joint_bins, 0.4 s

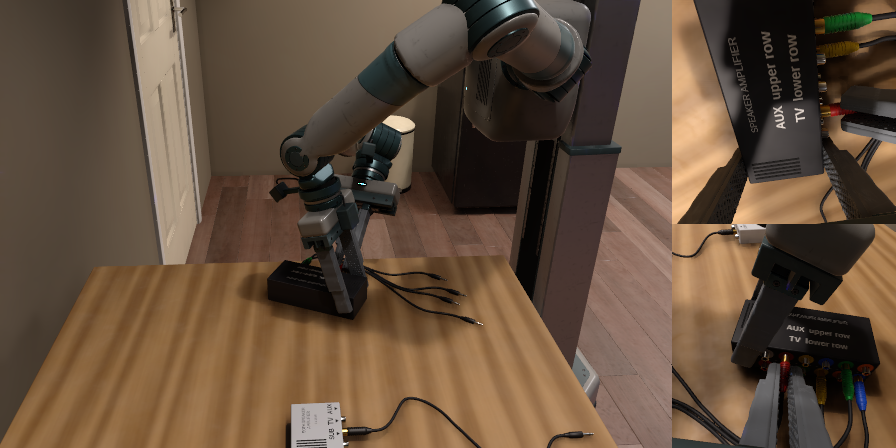R joints 56 -14 -80 92 -154 66 38, 493 402 43, 37 67 -64, 88 -48 0, 9. L joints -53 132 19 104 -70 64 3, 487 482 32, -26 15 -95, -49 -87 0, 70. Torso joints 637. Camera 632 1384 632, -11 -88 -46, -99 13 0

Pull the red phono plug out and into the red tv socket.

126 133 128 138 126 132 131 0 128 128 128 128 128 128 128 119 128
